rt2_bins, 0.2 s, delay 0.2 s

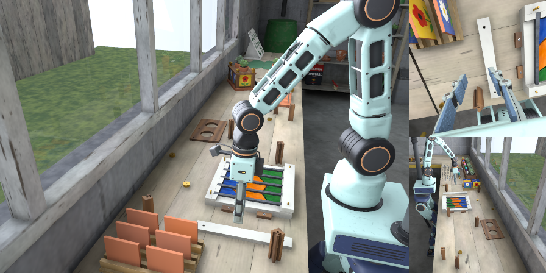R 334 106 139, 1 -1 -100, 7 -100 1, 54. Base. Camera 247 823 708, 23 -87 -43, -96 -26 1

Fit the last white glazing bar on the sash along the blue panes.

0 126 129 119 127 128 126 155 128 128 128
